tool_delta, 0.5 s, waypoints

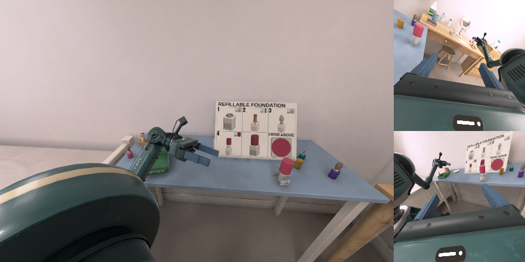R 433 265 -60, -52 7 85, 86 3 52, 102. L 44 262 328, 89 9 -44, -38 -37 -85, 99. Base. Head 44 28. Camera 1212, 0 46 89, 100 0 0

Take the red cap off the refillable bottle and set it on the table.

R454568673473494501478 L513424602547482509470 B500500500
